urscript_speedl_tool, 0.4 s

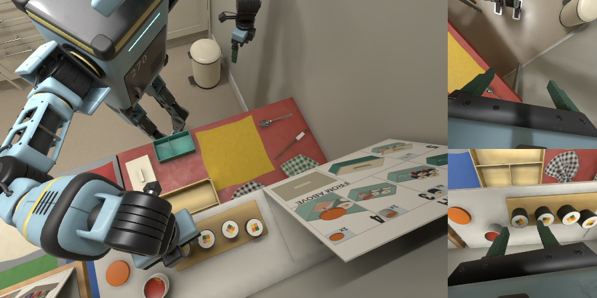R -73 516 -44, 13 97 -22, 86 0 52, 57. L 99 732 701, 0 100 -1, 45 1 89, 110. Base. Camera 964, 4 94 33, 100 -4 0

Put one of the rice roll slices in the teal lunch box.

speedl(in_tool([0.001, 0.007, 0.000, 0.00, 0.00, 0.00]), a=5) # right
rq_move(123) # right
speedl(in_tool([0.000, 0.000, 0.000, 0.00, 0.00, 0.00]), a=5) # left
rq_move(0) # left
set_base([0.000, 0.000, 0.000])
